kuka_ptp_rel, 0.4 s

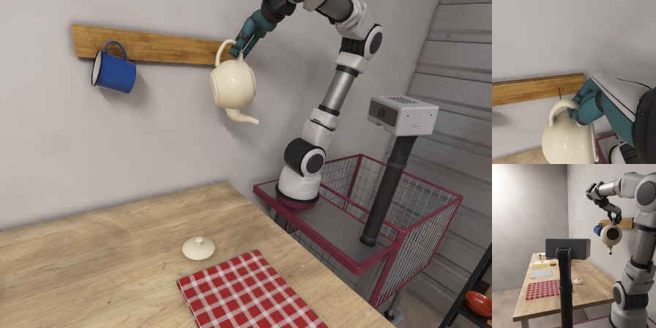R joints 8 -22 16 104 -44 98 130, 558 -189 493, 43 -29 -85, -50 -86 4, 0, tips 15 42 122, 21 50 125, 5 49 123, -13 57 120. Camera 991 500 514, -55 -73 -41, -82 56 11

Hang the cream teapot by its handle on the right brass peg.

PTP_REL {A1 0.75, A2 -0.75, A3 -4.28, A4 1.23, A5 -1.31, A6 -4.54, A7 -3.51}
SET_index({index_x -0.3, index_y -1.1, index_z -0.8})
SET_middle({middle_x 0.0, middle_y -1.1, middle_z -0.9})
